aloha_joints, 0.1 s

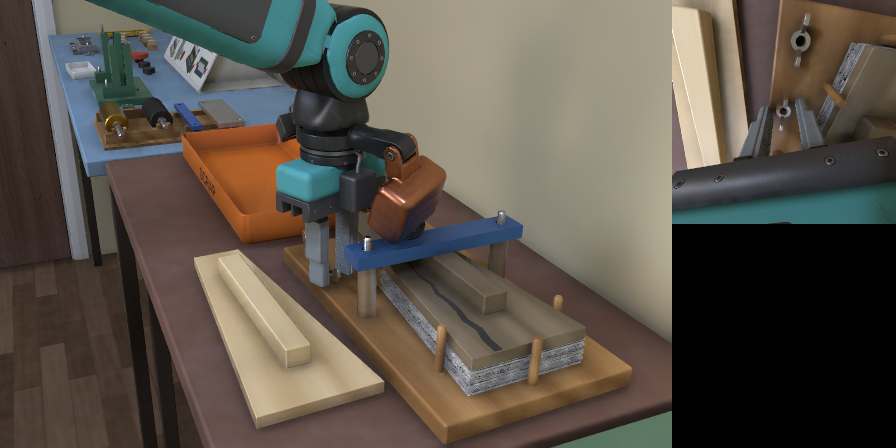R joints -26 2 113 0 65 87, 588 257 36, 0 -1 -100, 87 49 -1, 28. Camera 389 -408 389, 27 88 -40, 96 -29 0
[-0.457, 0.040, 1.967, -0.007, 1.138, 1.521, 0.25]

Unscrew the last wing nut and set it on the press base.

[-0.454, 0.040, 1.967, 0.003, 1.137, 1.514, 0.25]
